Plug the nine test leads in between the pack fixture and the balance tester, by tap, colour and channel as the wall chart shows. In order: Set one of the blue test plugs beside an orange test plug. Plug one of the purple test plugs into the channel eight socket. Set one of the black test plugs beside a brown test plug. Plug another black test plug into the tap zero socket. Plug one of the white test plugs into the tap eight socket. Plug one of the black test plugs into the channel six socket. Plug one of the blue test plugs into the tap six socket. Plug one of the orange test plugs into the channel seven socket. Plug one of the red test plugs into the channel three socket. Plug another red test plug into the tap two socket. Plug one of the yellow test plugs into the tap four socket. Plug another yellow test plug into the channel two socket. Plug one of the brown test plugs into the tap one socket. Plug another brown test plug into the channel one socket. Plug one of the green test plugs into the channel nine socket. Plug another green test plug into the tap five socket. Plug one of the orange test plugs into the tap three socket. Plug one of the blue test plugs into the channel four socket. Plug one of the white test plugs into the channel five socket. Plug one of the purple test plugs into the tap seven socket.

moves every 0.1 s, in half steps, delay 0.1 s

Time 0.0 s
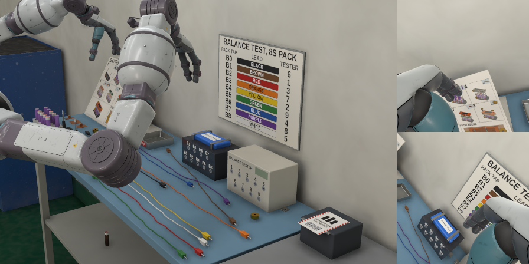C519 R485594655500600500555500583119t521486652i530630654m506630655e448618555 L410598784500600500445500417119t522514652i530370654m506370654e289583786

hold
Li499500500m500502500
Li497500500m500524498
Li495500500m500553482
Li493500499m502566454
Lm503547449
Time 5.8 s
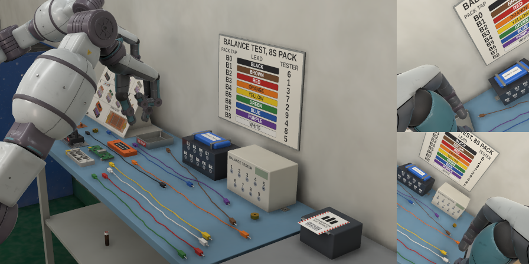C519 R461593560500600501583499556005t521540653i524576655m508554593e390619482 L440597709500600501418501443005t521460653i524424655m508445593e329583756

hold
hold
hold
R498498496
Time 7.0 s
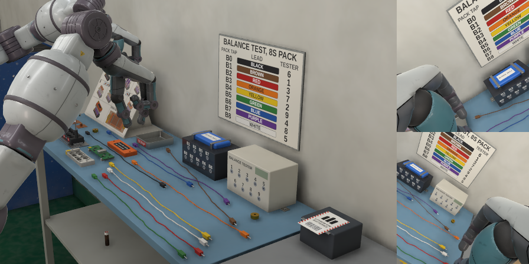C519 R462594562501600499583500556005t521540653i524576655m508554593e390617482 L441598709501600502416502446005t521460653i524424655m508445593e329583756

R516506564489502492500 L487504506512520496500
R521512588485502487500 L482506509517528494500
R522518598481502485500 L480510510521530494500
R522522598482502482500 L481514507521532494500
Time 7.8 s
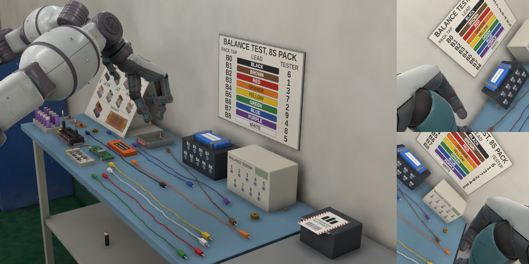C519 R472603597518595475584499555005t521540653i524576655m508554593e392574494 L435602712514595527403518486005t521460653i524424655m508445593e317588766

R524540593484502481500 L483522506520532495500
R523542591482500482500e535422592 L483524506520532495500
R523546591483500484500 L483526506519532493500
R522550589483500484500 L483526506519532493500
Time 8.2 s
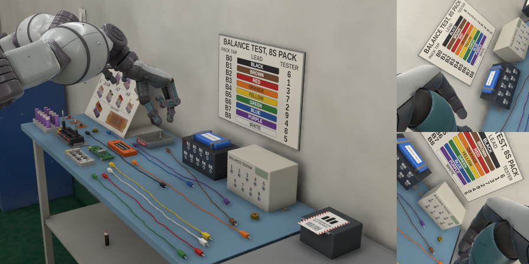C519 R478613619529587461584496554005t521540653i524576655m508554593e399556514 L431607714528589537404523516005t521460653i524424655m508445593e308593772

R522552589482500482500 L482528509521532494500e454520525
R524554589482500482500 L482528509521530494500
R523556587483500484500e547486622 L482530509520530495500
R522560585483502484500e565530608 L482532509520532495500
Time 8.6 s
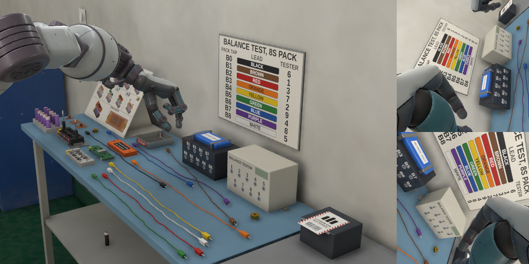C519 R483625637538578450584494554005t521540653i524576655m508554593e407547540 L428613717540581543411523541005t521460653i524424655m508445593e299598777

R522568585484500486500e576564598 L482534509519532493500
R523570582484500486500e573576593 L484536508519532493500
R520572577484500486500e569588589 L484540508520532495500
R519574573484500486500e563596585 L483538511521532494500
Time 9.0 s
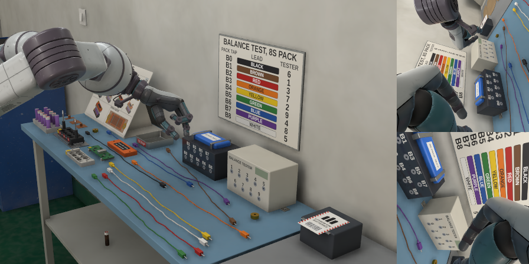C519 R487638651543569442584493554005t521540653i524576655m508554593e423562560 L425619718553573544423519561005t521460653i524424655m508445593e289604781

R519580569487500487500e556606577 L480544510521532494500
R518584563490500489500e545600572 L481550512520532495500
R516590555e535596556 L483560511518530496500
R513590545496498497500e526586552 L483570511513524496500
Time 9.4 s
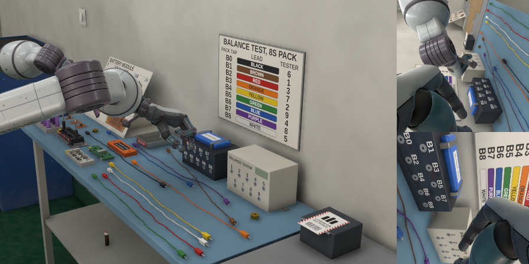C519 R491658666546562437584492553005t521540653i524576655m508554593e432583576 L421632720567563541441510580005t521460653i524424655m508445593e279609783

R509586531e521586534 L485578510508514498500
R506576521e514572520 L490576507e485522501
R504558509e510546511 L495558503500502500500e489530501
R504534503 L497536499e496528500
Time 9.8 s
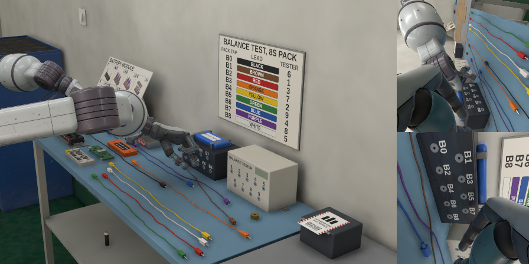C519 R492671669547561436584492554005t521540653i524576655m508554593e436597581 L420644721569561539445509583005t521460653i524424655m508445593e274616784

R500514500 L497518499
R498504501
L500500500
hold
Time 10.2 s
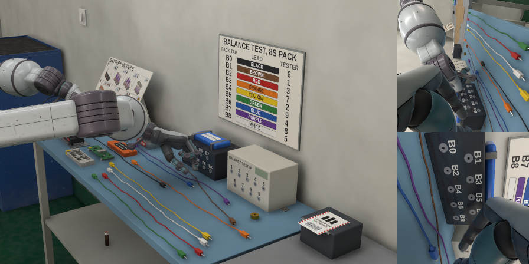C519 R492673670547561437584491554005t521540653i524576655m508554593e436598582 L420647721569561539445509583005t521460653i524424655m508445593e274618784

hold
hold
R490522507500498500500
R482544513500496500500
R486548512500496500500
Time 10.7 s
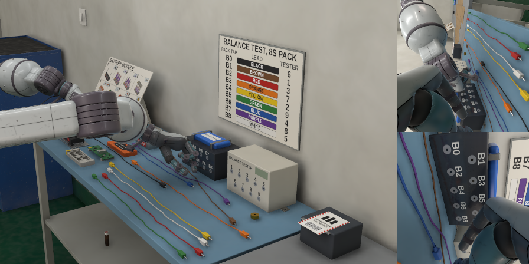C519 R490678671548561437583492555005t521540653i524576655m508554593e436600583 L420647721569561539445509583005t521460653i524424655m508445593e274618784

R496532504
R500524500
R501518497
R502516499
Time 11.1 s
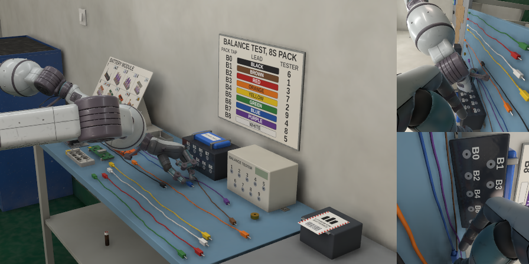C519 R489683671549561438583491556005t521540653i524576655m508554593e436603585 L420647721569561539445509583005t521460653i524424655m508445593e274618784

R500514500
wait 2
Rt503499500
hold
Rt502501501i500497500
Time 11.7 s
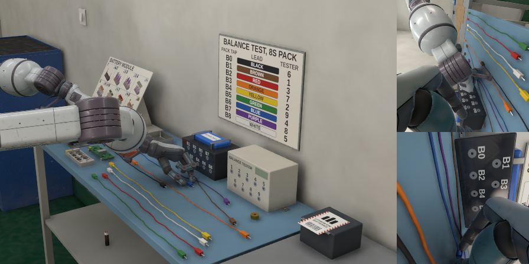C519 R489685671549561438583491556005t520540653i524576655m508554593e436604585 L420647721569561539445509583005t521460653i524424655m508445593e274618784

Rt502504501i501494500
Ri501494500
Rt502507500i501494500
Rt502503499i500497499
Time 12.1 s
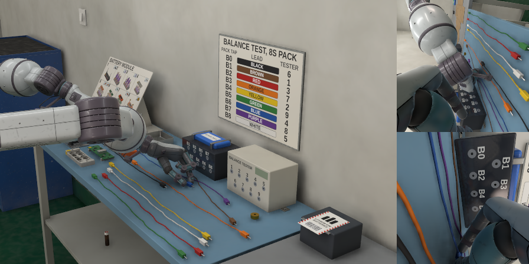C519 R489685672549561438583491556000t520542654i524572656m508554593e436604585 L420647721569561539445509583005t521460653i524424655m508445593e274618784

Rt502510497i501490497m500500498
Rt503518494i503483493m500499496
Rt504523492i504478491
Rm500500496
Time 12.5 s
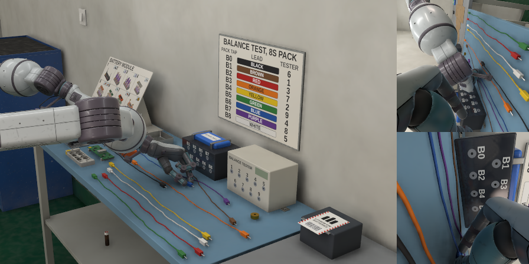C519 R489685671549561438583491556000t520544653i524570655m508554590e436604585 L420647721569561539445509583005t521460653i524424655m508445593e274618784

Ri504478491m500500496
R502500499m500500496
R504490494m500500496
R510476484
